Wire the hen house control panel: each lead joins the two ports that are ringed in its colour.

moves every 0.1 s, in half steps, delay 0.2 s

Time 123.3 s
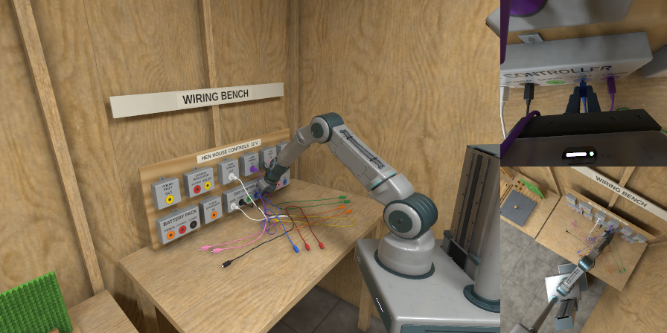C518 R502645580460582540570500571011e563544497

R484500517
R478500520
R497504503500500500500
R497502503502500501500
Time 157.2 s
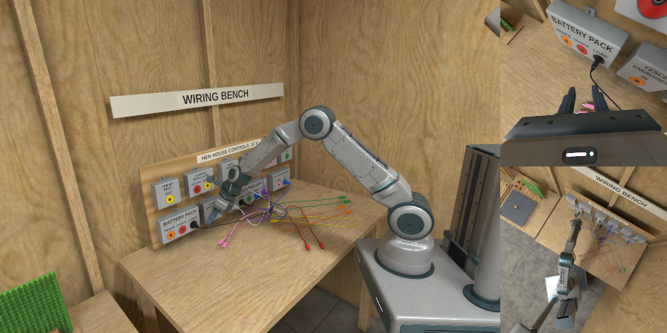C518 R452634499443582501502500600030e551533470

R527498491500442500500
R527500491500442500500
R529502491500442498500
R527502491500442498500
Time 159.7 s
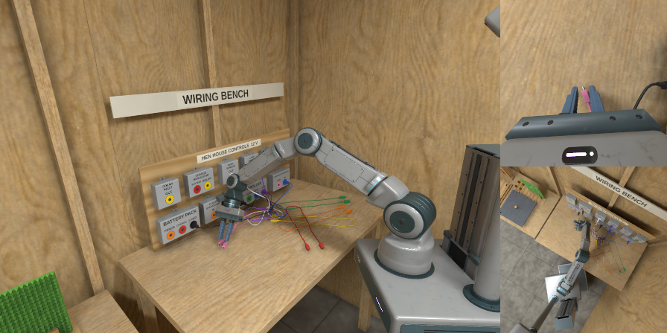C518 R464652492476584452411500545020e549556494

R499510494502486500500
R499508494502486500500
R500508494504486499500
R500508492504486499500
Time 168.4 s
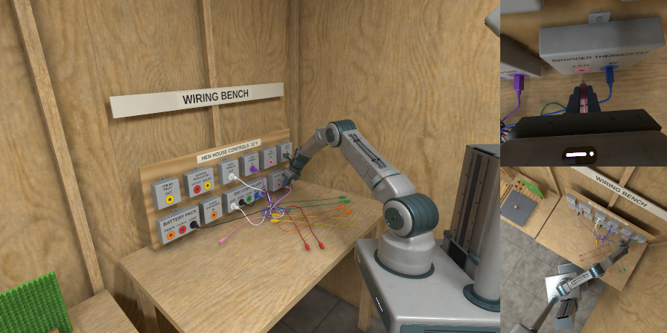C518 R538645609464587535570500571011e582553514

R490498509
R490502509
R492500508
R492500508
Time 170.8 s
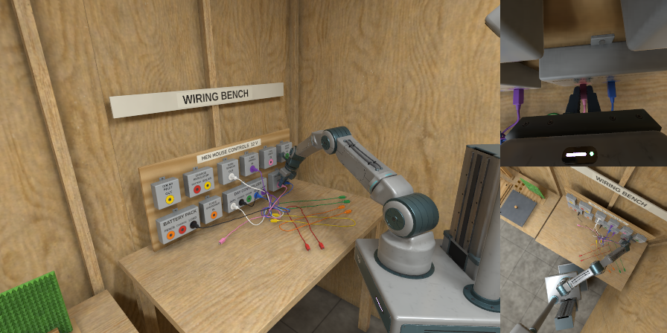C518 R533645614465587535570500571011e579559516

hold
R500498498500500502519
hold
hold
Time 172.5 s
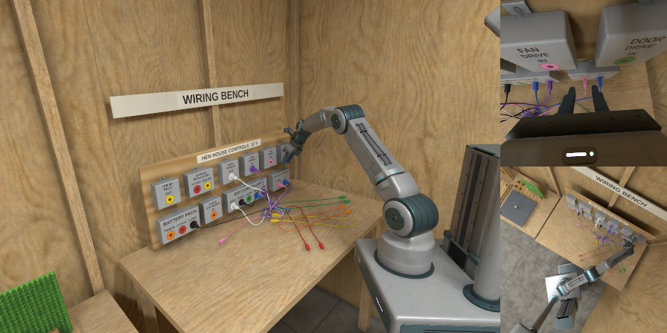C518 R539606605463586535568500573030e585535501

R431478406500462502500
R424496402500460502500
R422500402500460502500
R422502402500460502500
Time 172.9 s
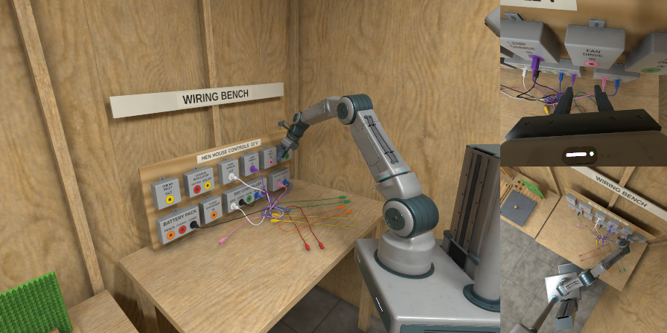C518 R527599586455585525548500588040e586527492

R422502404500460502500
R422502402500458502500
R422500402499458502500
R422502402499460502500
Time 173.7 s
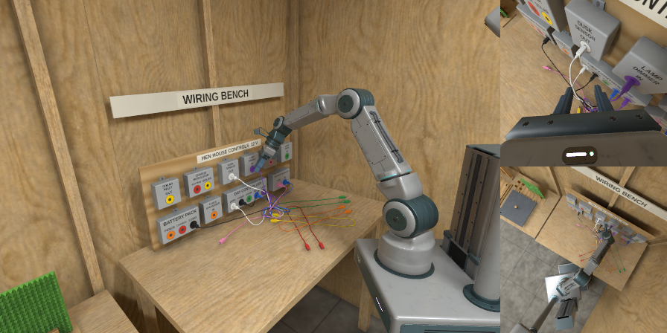C518 R495600547446584497494500600040e582523485

R422502404499460502500
R422502404499460502500
R424502404499462502500
R425508406499462502500
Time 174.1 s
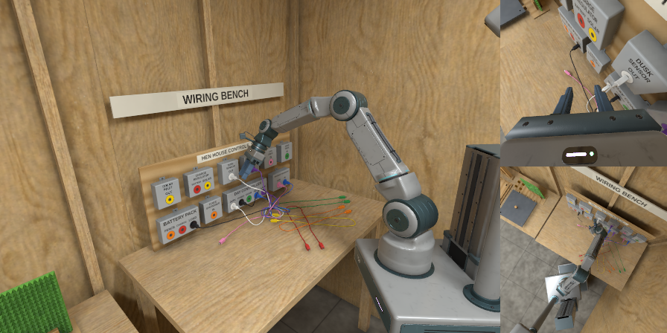C518 R480600527447583481466500594040e576525484

R425516408499462502500
R435544422499466502500
R449572437499474502500
R470598462500484502500
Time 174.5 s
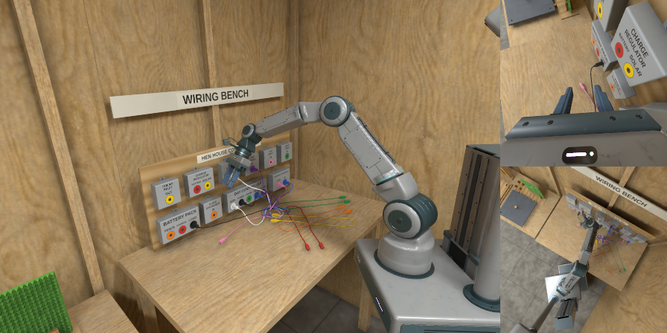C518 R467603511452582469446500584040e569529485

R485612481
R495618495500498500500
R498618500
R500612502
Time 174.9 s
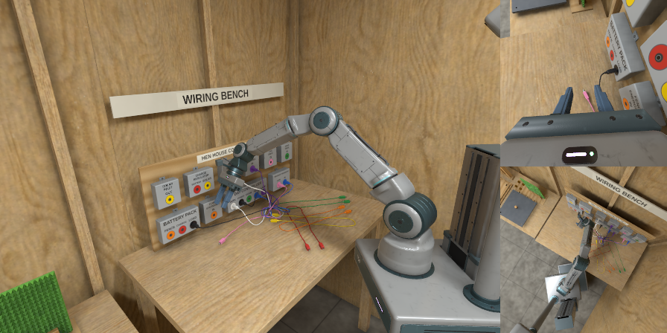C518 R461625504455582464437500578040e560540490

R500600502
R500576502
R500554500
R500528500
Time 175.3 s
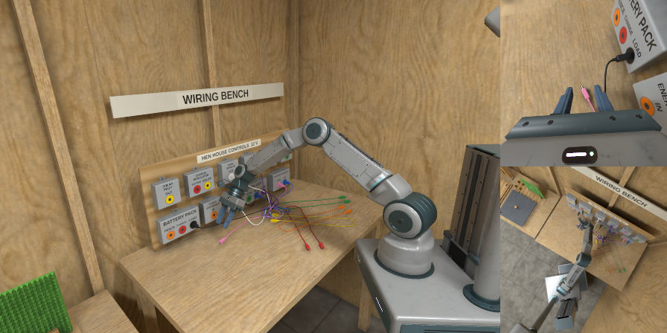C518 R461646504455582464437500578040e556550496

hold
R500500500
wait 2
R500502500
R500506500
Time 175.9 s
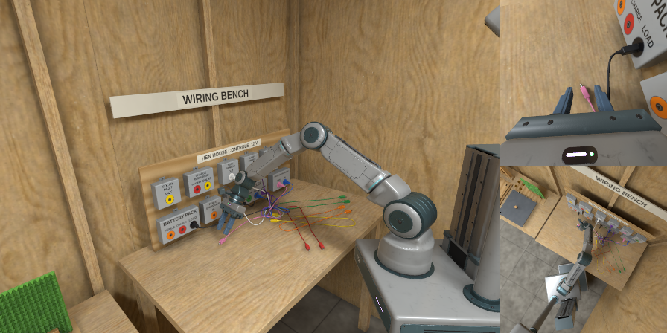C518 R461649504455582464437500578040e555551497

R500510500500498500500
R500512500
R500512500500498500500
R500512500500498500500
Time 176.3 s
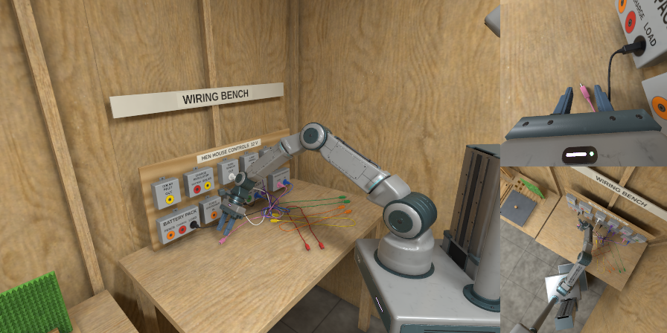C518 R461651504455582464437500577040e555553497

R500510502e491506498
R500512500500498500500
R500512500
R500512500500498500500
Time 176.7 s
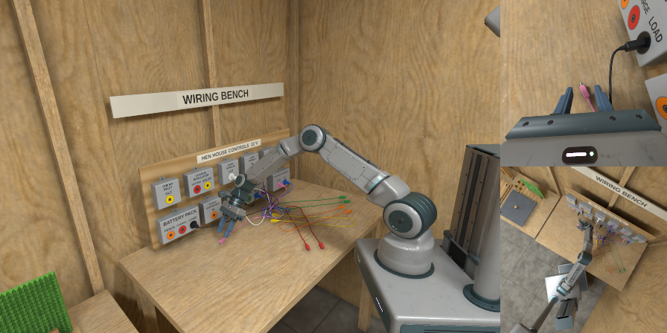C518 R461653504456582463436500577040e554554498

R499510502
R498510500500498500500
R500512500
R500512500
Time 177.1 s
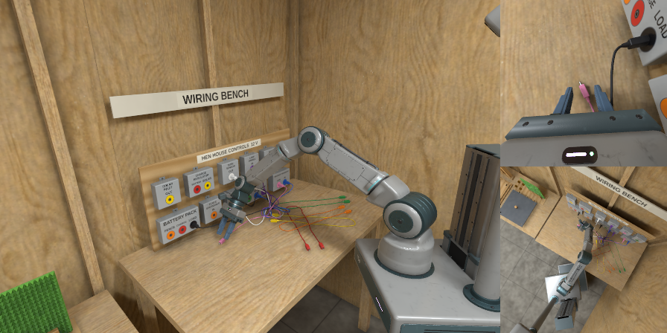C518 R461655504456582463435500576040e553556498

R500512500
R500512500
R500512500
R500512500
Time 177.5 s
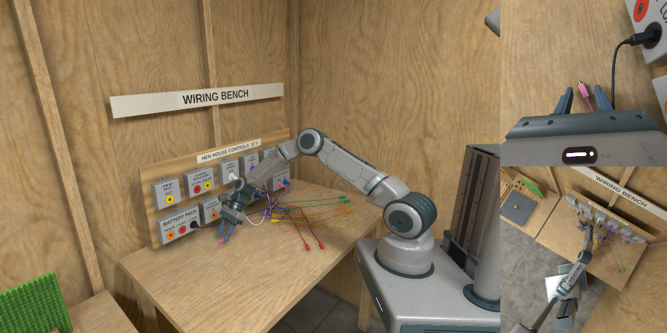C518 R461658504456582462434500576040e553557499

R500510500
R500508500
R500506500
R500506500
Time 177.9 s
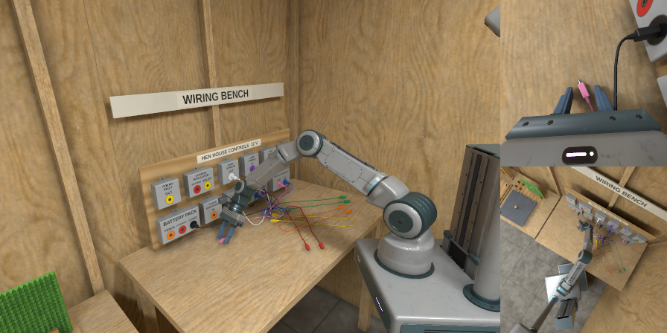C518 R461660504456582462434500576040e552559499

R502508500
R502510500
R500500500
hold
hold
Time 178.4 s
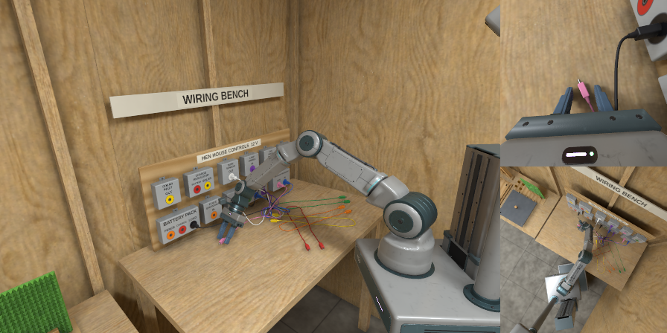C518 R461660504456582462435500576040e552559500

hold
hold
hold
R502500500500500500460
hold
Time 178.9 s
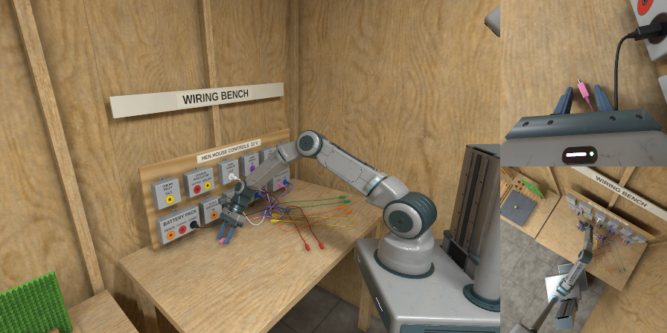C518 R461660504456582462435500576040e552559499

hold
hold
hold
hold
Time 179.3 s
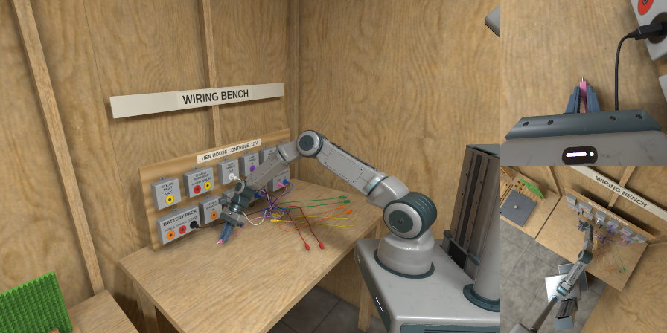C518 R461660504456582462435500576012e552559499

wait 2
R514488505500502500500
R532476513500504500500
R553456522500508500500
R568444526500510500500
R580434529500512500500
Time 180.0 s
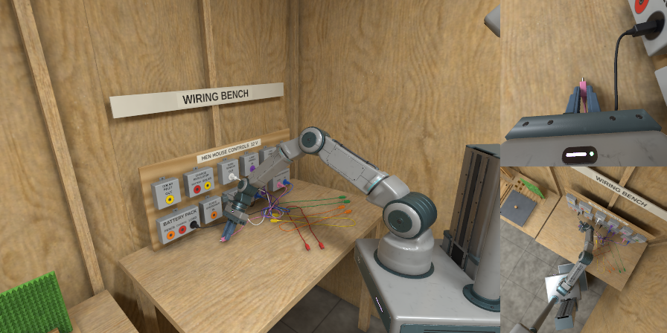C518 R467656506455582464437500577012e557554500

R586432532500512500500
R587430534498514500500
R587430534498514500500
R587430534498514500500
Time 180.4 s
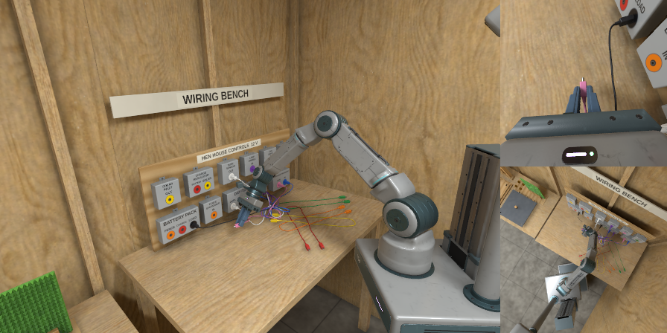C518 R483643513452582468444499583012e572539499

R587432536500514500500
R585434544500518500500
R581434552498524500500
R578438563498530500500
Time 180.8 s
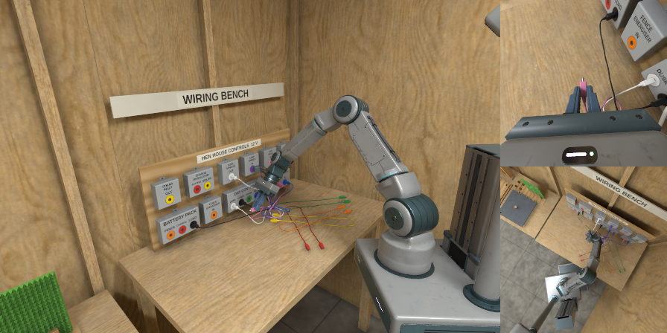C518 R499631519448581472452499588012e584530496

R574442572498536500500
R567448584500542500500
R560452592500548502500
R552458600500552502500
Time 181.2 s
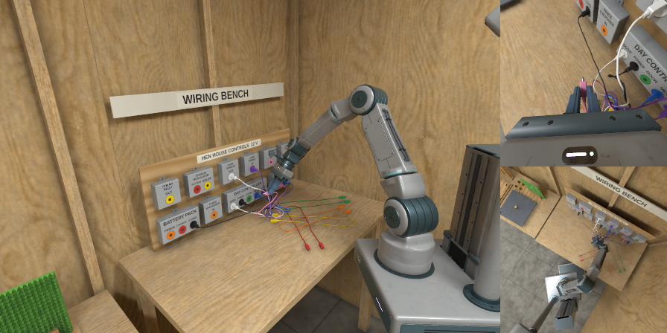C518 R515617535443581486476500597012e597520487

R545464606501556504500
R540470610501558504500
R536472610501560504500
R534472609500560502500
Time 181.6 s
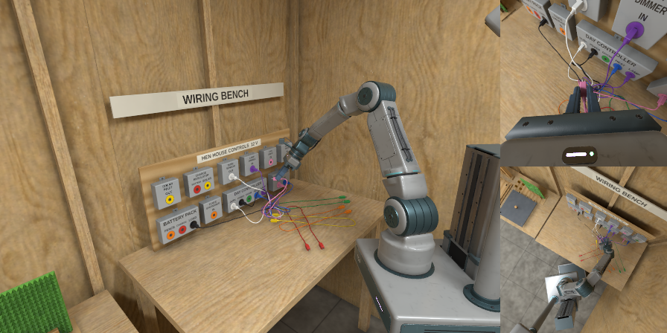C518 R525610556440579509514500599011e600518485

R532474610502560501500
R528478611502556501500
R519486609502552501500
R500500599502542501500
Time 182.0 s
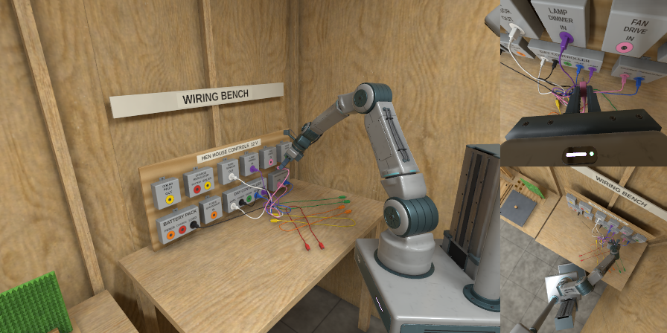C518 R531605575446579530548500587011e597519486

R482514585502528501500
R474520560502514501500
R477520539502506500500
R486510518
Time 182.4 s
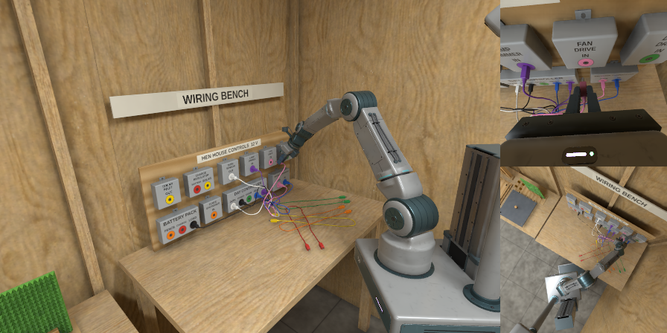C518 R529606595455578543569500572011e587527494

hold
hold
hold
hold
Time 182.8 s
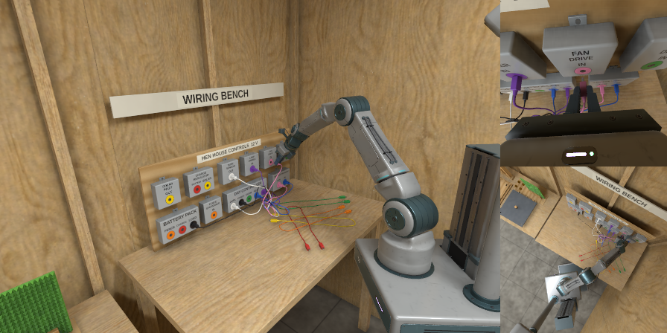C518 R527608598456578544570499571011e584530495

R498500500
R495500505
R494502508
R492502510
R492500510
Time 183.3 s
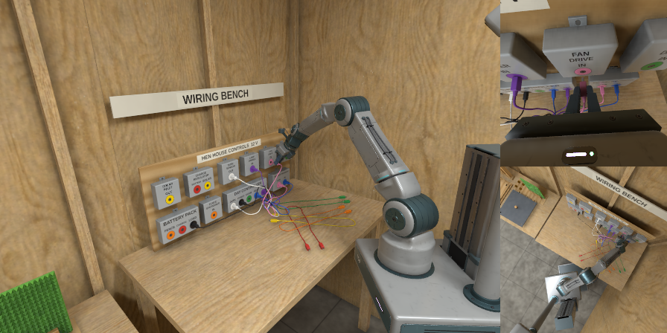C518 R526608598456578544570499571011e584530496

R492500508
R492500508
R492498508
R492500510
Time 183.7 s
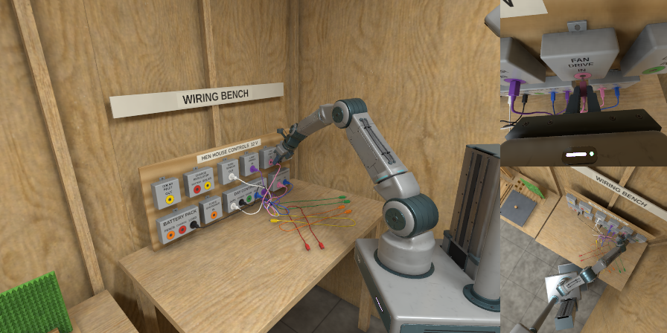C518 R525608600455578544570499571011e583532497

R490498509
R488498511
R487498514
R485498514
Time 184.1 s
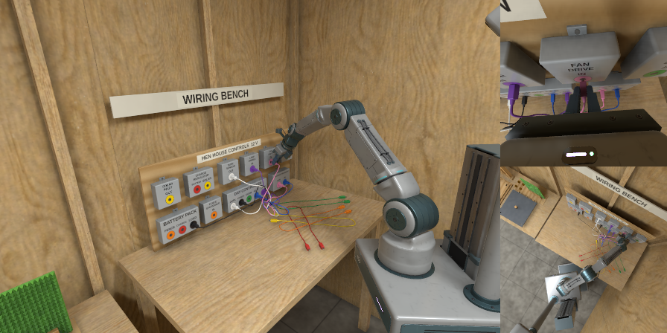C518 R524608601456579544570500571011e581534498

R484498517
R484498517503502503500
R480498519
R497504505500500500500
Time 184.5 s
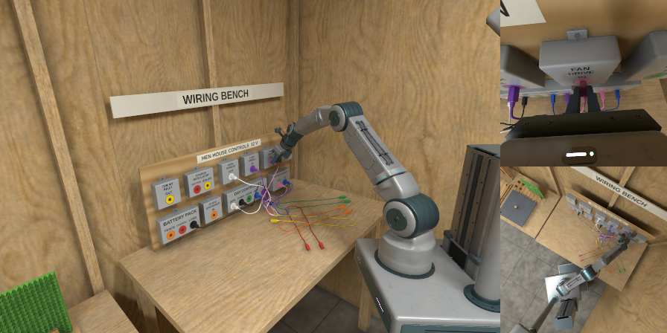C518 R523608602457579543570500571011e580535499

hold
hold
R497504503
hold
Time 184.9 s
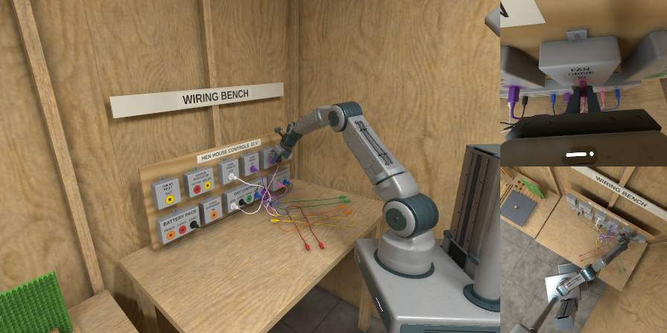C518 R523608602457580542570500571011e580535499

hold
R498504500
R500504498
hold
hold
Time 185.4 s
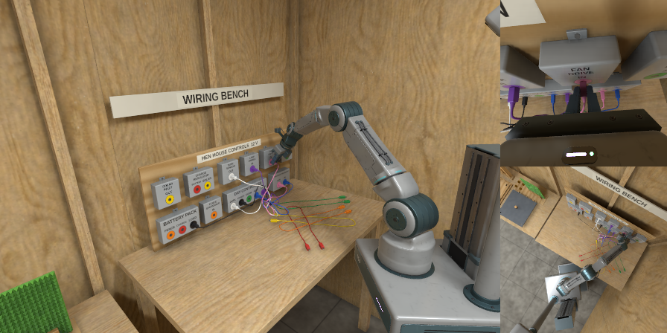C518 R523608602457579543570500571011e580535499

R500500500500500500500
hold
hold
hold
R500500500500500500519
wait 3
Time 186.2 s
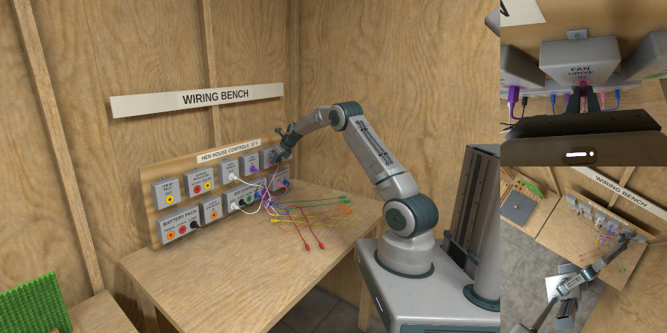C518 R523608602457579543570500571030e580534499

hold
R505488495
R512472489
R529456474
R543452458498500499500
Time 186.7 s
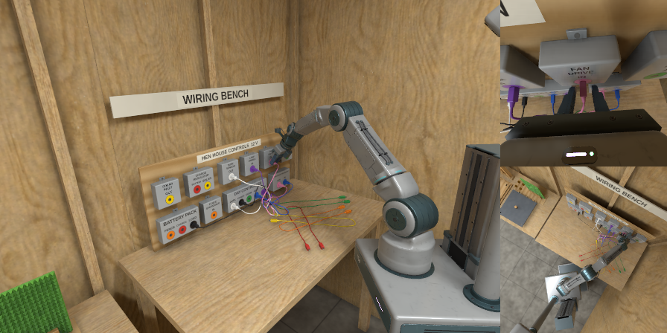C518 R524607601457579543570500571030e581533498

R562470445
R575496438498498499500
R583522436500496498500
R583534438500496498500
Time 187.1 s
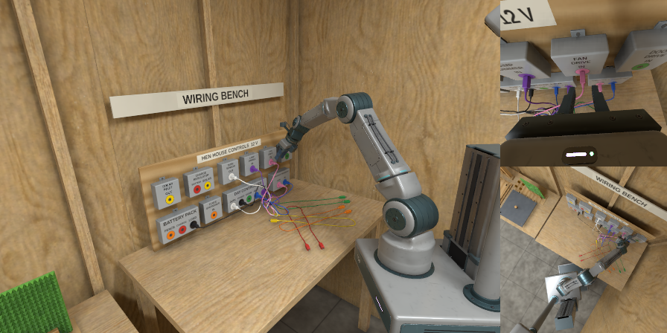C518 R533600593457580543570500571030e589523489

R583542438498496499500
R584542440498496499500
R584542440498496499500
R584540440498496499500
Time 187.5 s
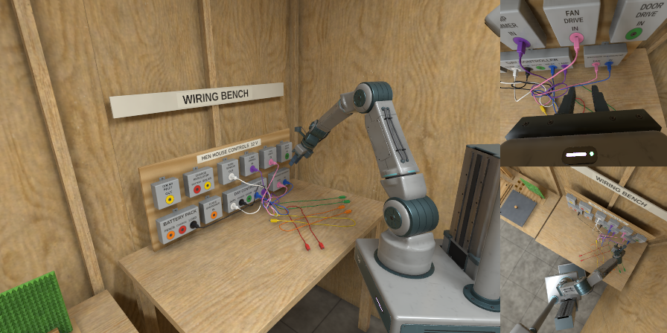C518 R550607580456580541568500573030e600516482

R584542440498496499500
R584542440498496499500
R583542438498496499500
R583540438500496498500
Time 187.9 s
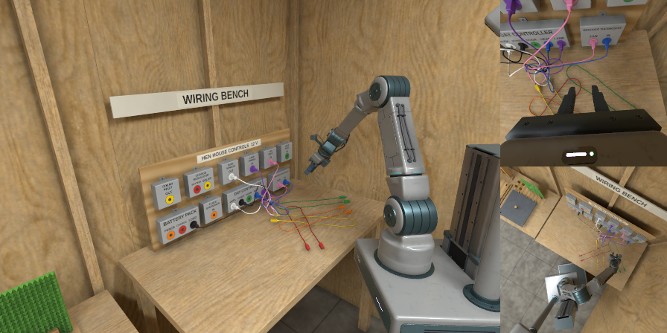C518 R567615568456581539566500575030e610513477

R584540440500496498500
R584542440498496499500
R584544440498494499500
R582546440
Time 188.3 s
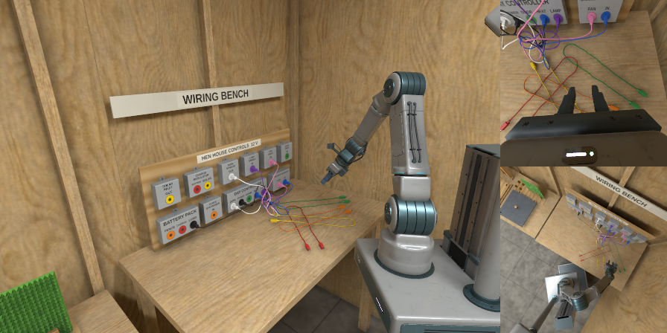C518 R584623556456581538564500577030e618512473

R575556444498496499500
R566570450
R549580465
R533580477500498500500
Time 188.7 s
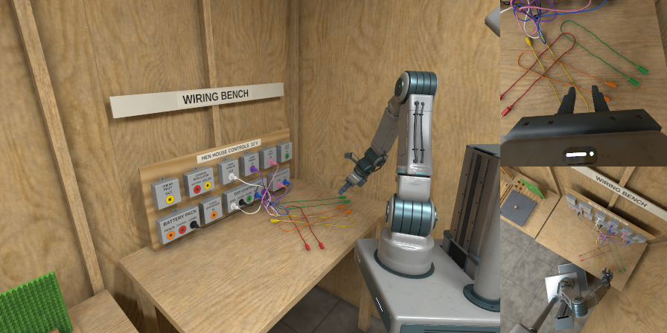C518 R598631546455582536562500578030e624512472

R515566488
R507550494
R501528498500500498500
hold
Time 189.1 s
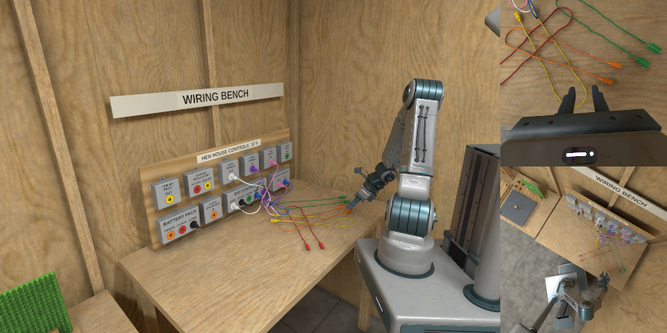C518 R606647540454582535561501579030e637520482

hold
hold
hold
R500502500500500500495
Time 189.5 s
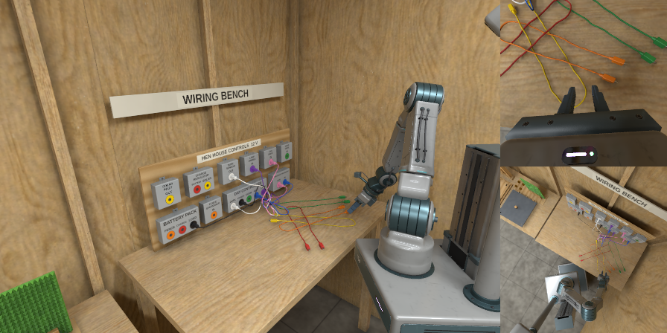C518 R606650540455582534561501579030e637521483

R500506500500504500500
R500508502500506500500
R500510502500508500500
R500510502500506500500
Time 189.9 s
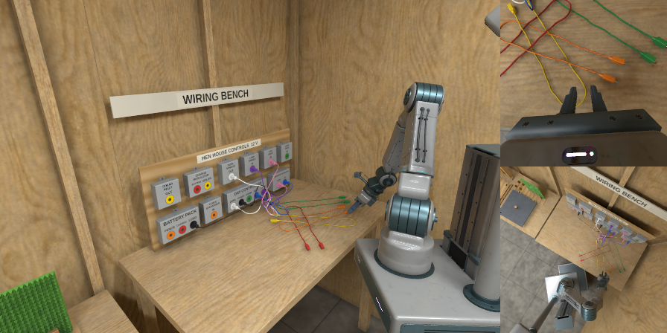C518 R606650540455582535563501578025e638522484

R500510500500508500500
R500510502502508500500e510508506
R499510502502508500500
R500510502500506500500
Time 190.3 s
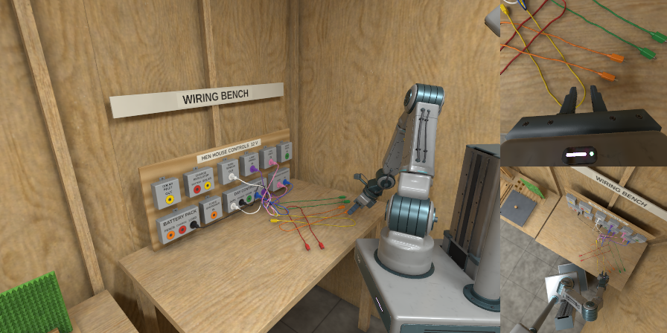C518 R606652540457582537566500575025e639523485

R500510502500506500500
R500510502500506500500e483504515
R499510502500508502500e475502517
R498510500500506500500e475502515
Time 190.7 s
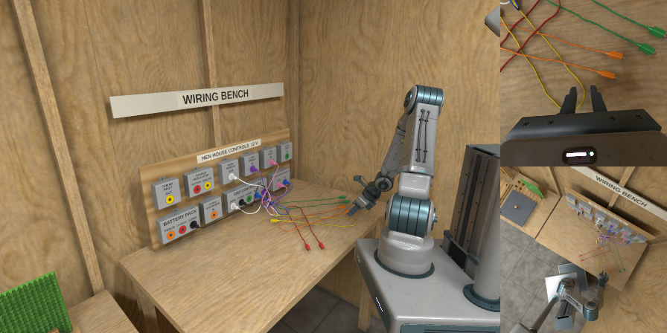C518 R606655541459582540570500572025e638524487

R498510500e483504513
R500510500e485504514
R500510500e487506514
R500510500e485506514
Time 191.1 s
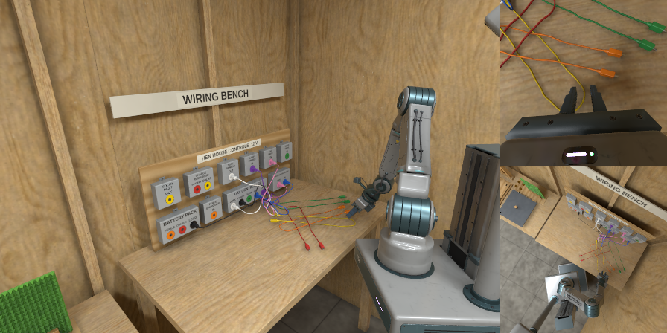C518 R606656541460582541572500569025e635524489

R500510500e485508514
R500510500e485506514
R498508500e486506512
R500508500e486506510
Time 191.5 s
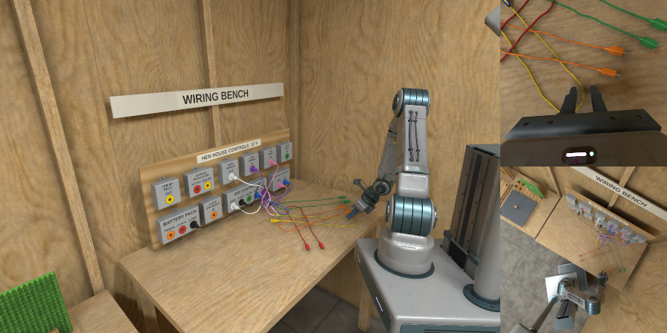C518 R606658541460582541572500569025e632526492

R500506500e486504510
R500506500e486504510
R500506500e486504510
R500506500e488506509
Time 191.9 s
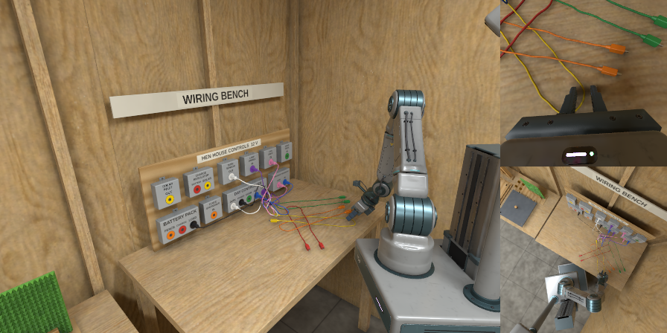C518 R606660541460582541572500569025e629527494

R500500500500500500500e504500499
hold
hold
hold
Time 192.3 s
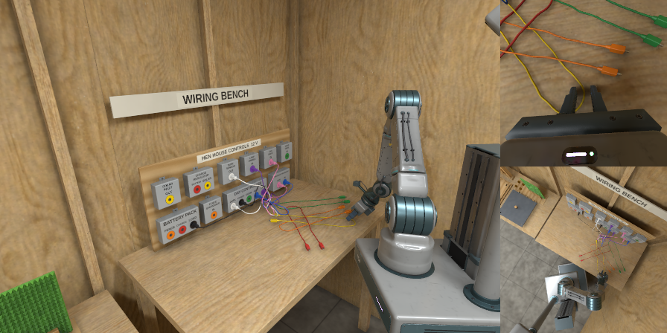C518 R606660541460582541572500569025e629527495

hold
hold
R500500500500500500474
hold
R500500500
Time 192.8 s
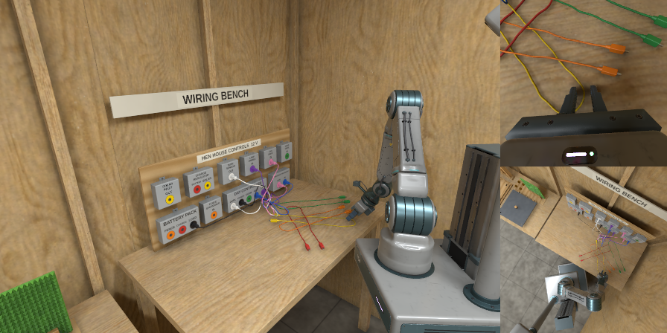C518 R606660541460582541572500569014e629527495

hold
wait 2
R511488495
R522476490500496500500
R532464488500494500500
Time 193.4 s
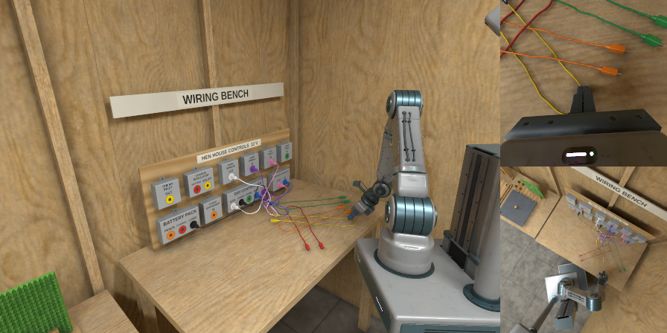C518 R606660541460582541572500569000e629527495

R536460487500494500500
R532464488500494500500
R524472490
R513484495500496500500
